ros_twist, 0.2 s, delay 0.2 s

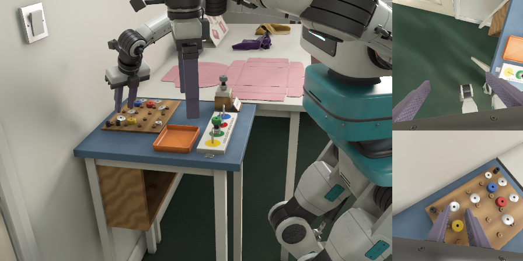R 657 -299 63, 21 -40 -89, -88 -48 1, 34. L 481 166 258, 0 0 -100, 0 -100 0, 128. Base. Camera 544 917 561, -9 -89 -45, -99 12 -4

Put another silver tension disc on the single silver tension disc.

right_twist: {linear: {x: 0.006, y: 0.001, z: -0.010}, angular: {x: -0.04, y: 0.00, z: 0.08}}
right_gripper: {position: 0.034}
left_twist: {linear: {x: 0.000, y: 0.000, z: 0.000}, angular: {x: 0.00, y: 0.00, z: 0.00}}
left_gripper: {position: 0.128}
cmd_vel: {linear: {x: 0.000, y: 0.000}, angular: {z: 0.00}}
